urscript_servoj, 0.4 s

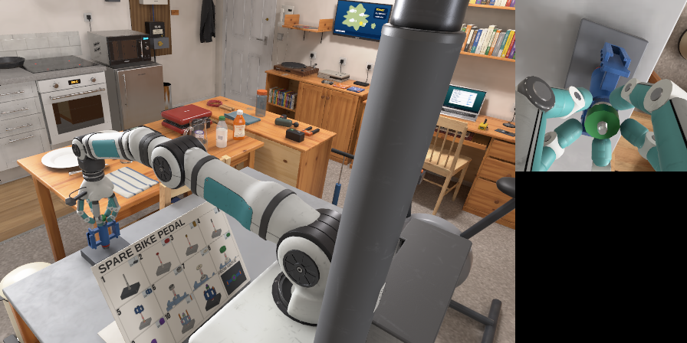R joints -1 76 32 0 71 37, 810 9 1017, 0 0 -100, 81 -59 0, 36, tips 0 -26 146, 24 -8 146, 15 21 146, -15 21 146, -24 -8 146. Torso joints 852. Base. Camera -124 456 1721, 52 -71 -47, -78 -62 7
servoj([-0.0106, 1.3333, 0.5671, 0.0012, 1.2385, 0.6430])
rq_move(197)
set_thumb([0.000, -0.026, 0.146])
set_index([0.024, -0.008, 0.146])
set_middle([0.015, 0.021, 0.146])
set_ring([-0.015, 0.021, 0.146])
set_little([-0.024, -0.008, 0.146])
set_torso([0.852])
set_base([0.000, 0.000, 0.0000])

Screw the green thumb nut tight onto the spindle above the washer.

servoj([-0.0106, 1.3400, 0.5548, 0.0010, 1.2461, -0.1908])
rq_move(198)
set_index([0.025, -0.008, 0.147])
set_ring([-0.015, 0.020, 0.146])
set_base([0.000, 0.000, 0.0002])
